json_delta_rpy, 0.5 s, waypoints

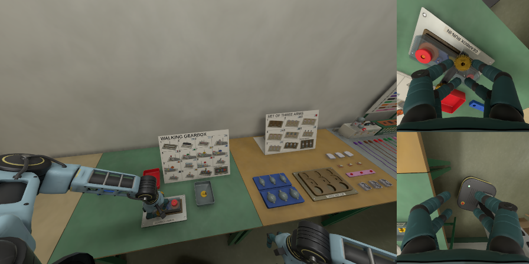R 262 -255 128, -1 0 -100, -95 -32 1, 41, tips 19 -29 131, 19 28 131, -19 28 131, -19 -29 131. L 329 254 95, 3 5 -100, -81 59 0, 31, tips 18 23 131, 19 -25 131, -19 -10 127, -19 11 127. Base. Camera 136 16 780, 74 15 -66, 20 -98 0

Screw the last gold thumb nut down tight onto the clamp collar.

{"right": {"position": {"x": -0.3, "y": -0.2, "z": 0.1}, "index": {"index_x": 0.0, "index_y": 0.3, "index_z": 0.1}, "middle": {"middle_x": 0.0, "middle_y": 0.4, "middle_z": 0.1}, "ring": {"ring_x": 0.0, "ring_y": -0.4, "ring_z": 0.1}}, "left": {"position": {"x": -22.3, "y": 0.7, "z": -0.7}, "rotation": {"roll": 0.1, "pitch": -0.2, "yaw": 70.4}, "grip": 0.32, "thumb": {"thumb_x": 0.0, "thumb_y": 3.0, "thumb_z": 0.0}, "index": {"index_x": 0.0, "index_y": -1.0, "index_z": 0.0}, "middle": {"middle_x": 0.0, "middle_y": -14.4, "middle_z": 4.4}, "ring": {"ring_x": 0.0, "ring_y": 14.2, "ring_z": 4.4}}}
